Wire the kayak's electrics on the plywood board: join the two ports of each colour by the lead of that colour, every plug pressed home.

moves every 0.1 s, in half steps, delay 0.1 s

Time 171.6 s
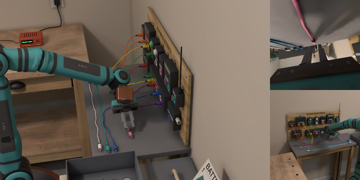C531 R487764607520557420597500525022

R503520482
R503528480
R503530484
R500526490
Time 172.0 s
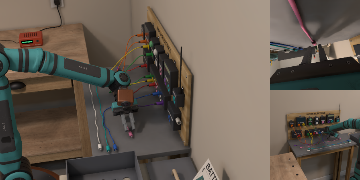C531 R488766605520557420597500525022

R499516496
hold
R498502500
R498500500500502500478
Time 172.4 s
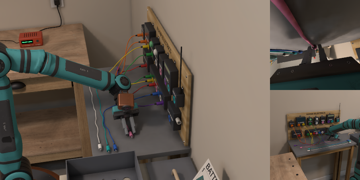C531 R488770604520557420597500525022

hold
hold
hold
hold
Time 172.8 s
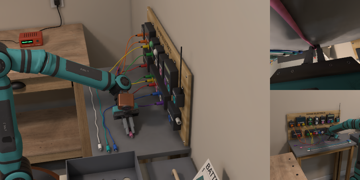C531 R488770604520556420597500524013

hold
R498486500
R498468502502498500500
R500432510502492500500
R504400527500482500500
R512378555500464498500
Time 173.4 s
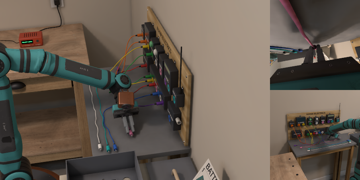C531 R488767604520557420597500525013

R517368582498446498500
R525378611498426498500
R529396636498410498500
R534424657500398498500
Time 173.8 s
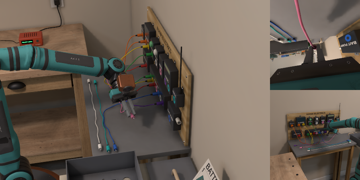C531 R490749614537557426589500545013

R536452670500388498500
R536484678500384498500
R536512680501384496500
R533540671501390496500
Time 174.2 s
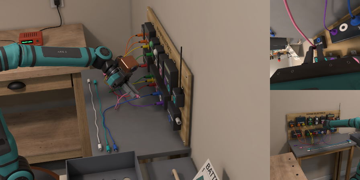C531 R496740637569556454555501584013

R531562659503398496500
R533576637502414498500
R535578613502430498500
R536566579502452498500
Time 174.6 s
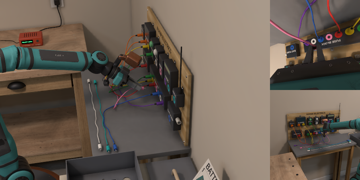C531 R501747661583555495505501600013

R536548550502470498500
R534528526502484500500
R530514513
R525504506
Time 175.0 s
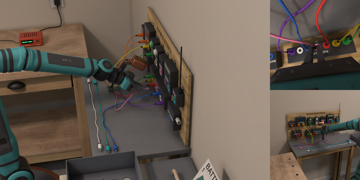C531 R506755672583555513484500599013

R520500503
hold
hold
hold
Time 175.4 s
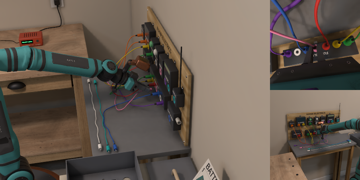C531 R510756673582555514483500599013

hold
R504498501
R510498500
R514498500
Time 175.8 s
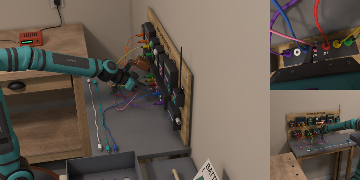C531 R510756673582555514483500599013

R518498501500500498500
R520498503
R522498503
R522498503500500498500
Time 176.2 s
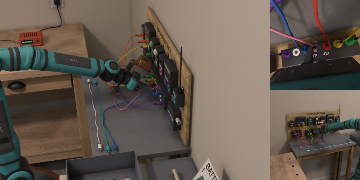C531 R513756673582555514483500599013

R522498503501500496500
R520498503
R520498503
hold
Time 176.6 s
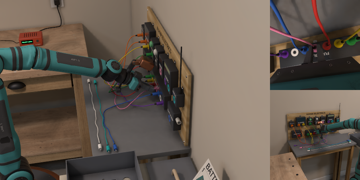C531 R515756674583554514483500599013

hold
R506498501500500500500
R498498500
R496496499500500502500
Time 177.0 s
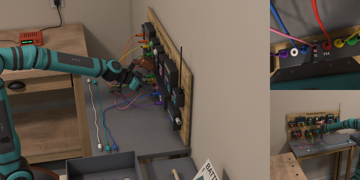C531 R516756674583554514483500599013

hold
hold
hold
hold
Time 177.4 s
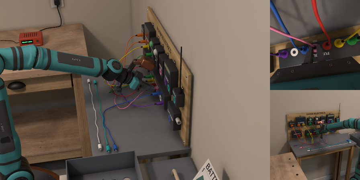C531 R516756674582555514483500599013

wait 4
R496496497
hold
hold
hold
R496496497500500500510
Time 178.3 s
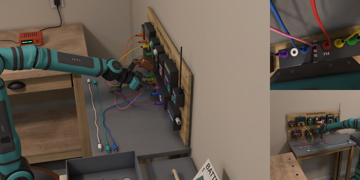C531 R516756674582555514483500599013

R496496497500500500509
hold
hold
R494494497
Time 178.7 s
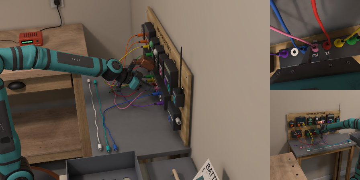C531 R515756673582555514483500599022

R486488496
R469478489500504500500
R451466476500508500500
R435462451500520500500
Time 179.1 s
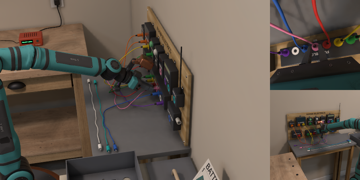C531 R513755673582555514484500599022

R426462421500536500500
R420472390500554500500
R421484362500570500500
R422494340500584500500
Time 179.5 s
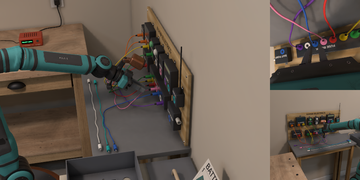C531 R503750662583556499501500600022

R422500319500594500500
R418504307500602500500
R413506300500606500500
R411506299500608502500
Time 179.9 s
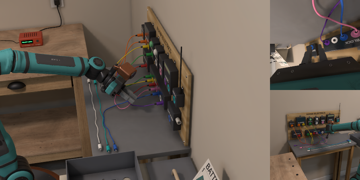C531 R492750636574556463545499589022

R410506303500606502500
R414508314498602502500
R422512328498594502500
R433520350498580502500
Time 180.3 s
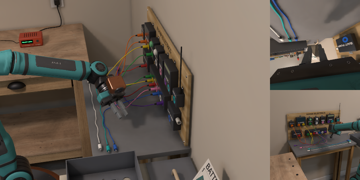C531 R480751607546557432584499555022

R445528374500566502500
R461534405500548502500
R476538435500532502500
R488540462
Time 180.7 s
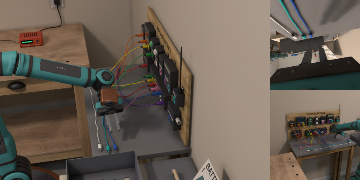C531 R472756589521557421597499525022

R493540479
R498536489
R497528493
R498518498
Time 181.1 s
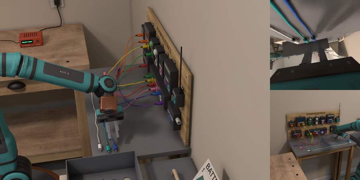C531 R471761585516557419598500520022

hold
hold
hold
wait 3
R500500500
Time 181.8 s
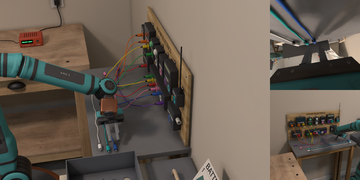C531 R471763585516557419598500520022

hold
hold
R501506496
R500512490
R503522484
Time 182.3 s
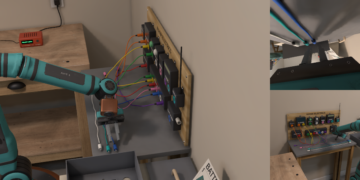C531 R472764585516557419598500520022

R503526482
R500528486
R499524492
R499516496
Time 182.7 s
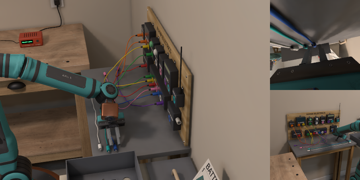C531 R472768583516557419598500520022

R498508500
hold
R498500500500500500478
R498498500
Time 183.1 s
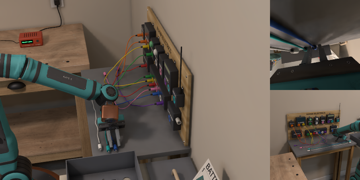C531 R472770583516557419598500520020

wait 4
R498484500
R500468500
R505446505504492501500
R517430511508482501500
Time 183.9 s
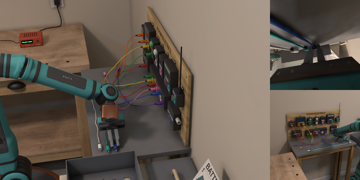C531 R472768583516557419598500520013

R533426521514462504500
R552430531517444505500
R570446544519424507500
R585462554517408509500
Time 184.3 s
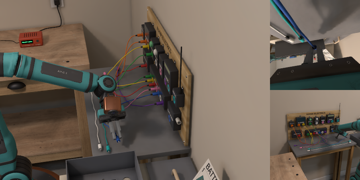C531 R476759585526562426594501533013

R597474562513394508500
R602480569508388503500
R599480566503392496500
R589482563498400489500
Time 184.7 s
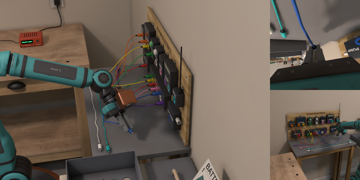C531 R489754593552569450568502573013

R576484555496412485500
R564490545497428483500
R551494536499442484500
R542496529500452486500
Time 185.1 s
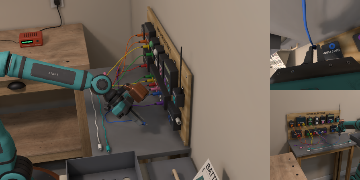C531 R502753602572566479527500596013

R536500526500458488500
R537502524500460488500
R537506522500464488500
R539510520500466488500
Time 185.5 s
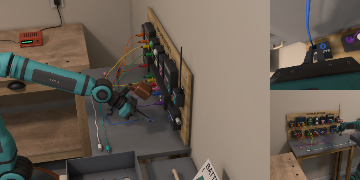C531 R508753606579561497504500600013

R539512520500470488500
R540512518500476490500
R540512517501482492500
R539510512
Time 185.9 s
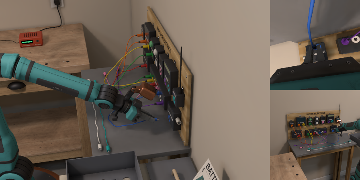C531 R514755609582557510488500599013

R537506510501494496500
R529500507
R521498505
R512496504
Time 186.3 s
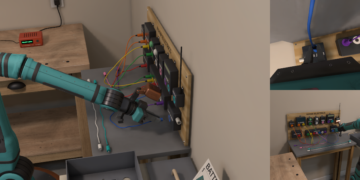C531 R519756611582555514483500599013

R506498503
hold
hold
hold
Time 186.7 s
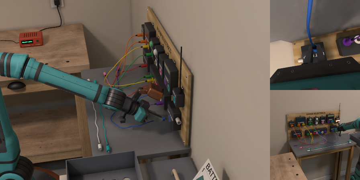C531 R521756611583555514483500599013

R502498500
R508498499
R514498500
R518496503
R520496503
